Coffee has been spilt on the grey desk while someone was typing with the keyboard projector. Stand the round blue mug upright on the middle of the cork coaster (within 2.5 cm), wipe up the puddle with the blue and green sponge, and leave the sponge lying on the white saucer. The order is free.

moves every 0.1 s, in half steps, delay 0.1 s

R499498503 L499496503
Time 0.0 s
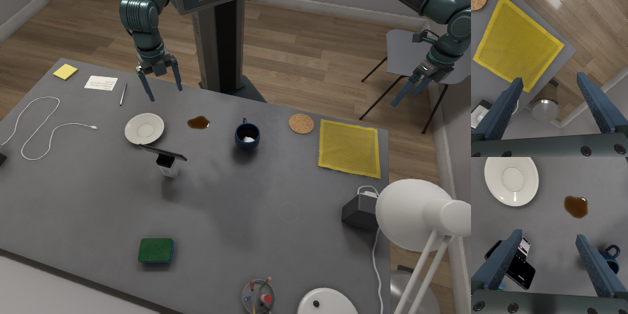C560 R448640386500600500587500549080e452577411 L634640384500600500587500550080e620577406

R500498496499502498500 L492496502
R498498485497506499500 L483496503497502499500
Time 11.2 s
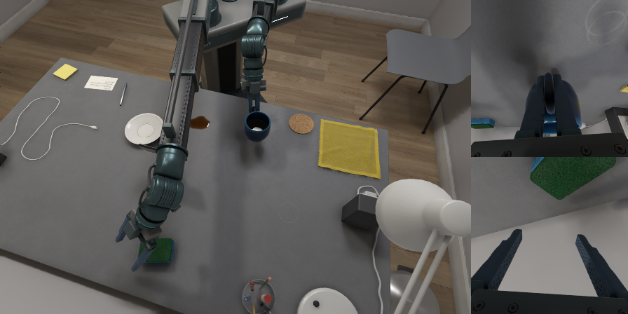C560 R432668272448573457564500423080e465622324 L524676392507587450599500514011e524622449

L585496538
L589496540497498499500
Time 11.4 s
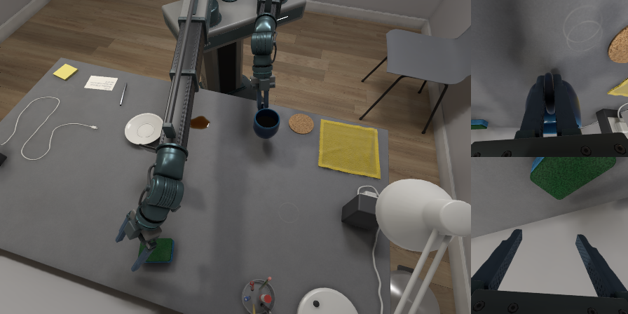C560 R432668272447573457564500423080e465622324 L530676395508587451599500515011e527622451

L587496541497498499500
L587496541497496499500
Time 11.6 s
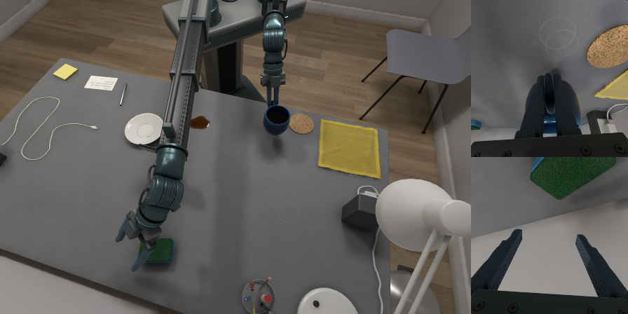C560 R432668272447573457564500423080e464622324 L542676400508587451599500516011e538622457

L587496541
L583496539
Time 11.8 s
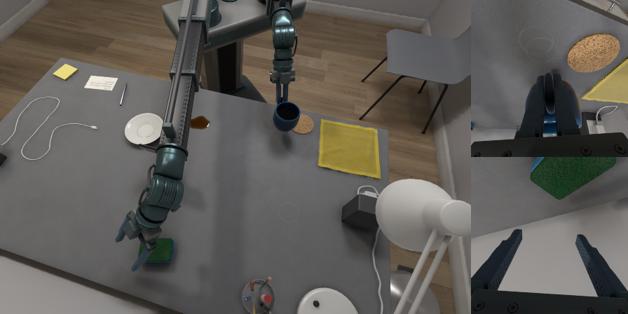C560 R432668272447573457564500423080e464622324 L551676404508587451599500517011e545622461

L574496534497498499500
L562496530
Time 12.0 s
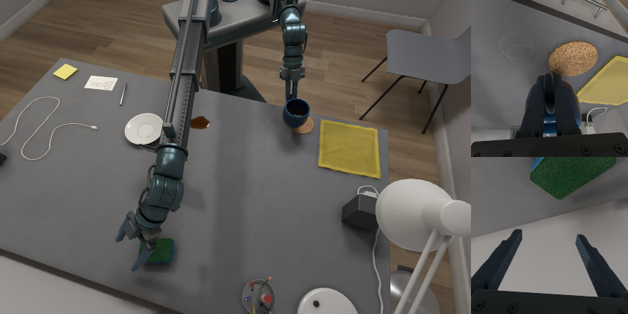C560 R432668272447573457564500423080e464622324 L559676408508587451598501517011e550622464

L549496523
L532496517
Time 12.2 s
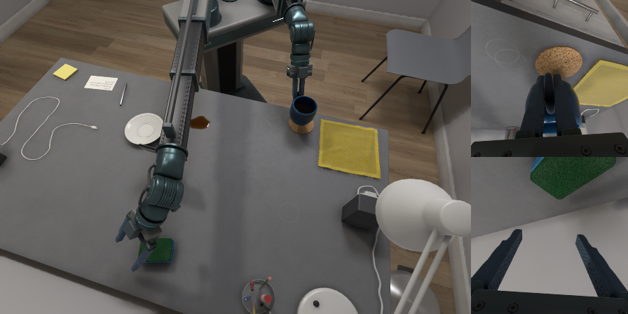C560 R432668272447573457564500423080e464622324 L563676410508587451598501518011e553622465

L520496512499498498500
hold
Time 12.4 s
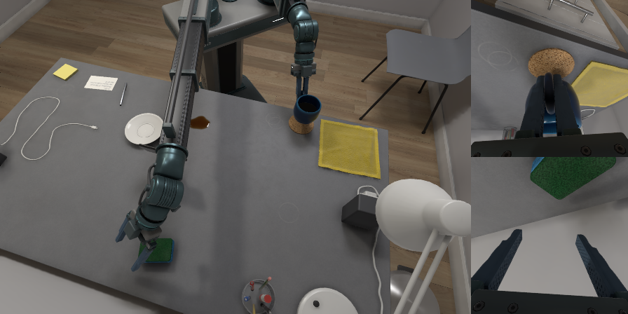C560 R432668272447573457564500423080e464622324 L566676411509587451598500518011e555622467

hold
L501494502
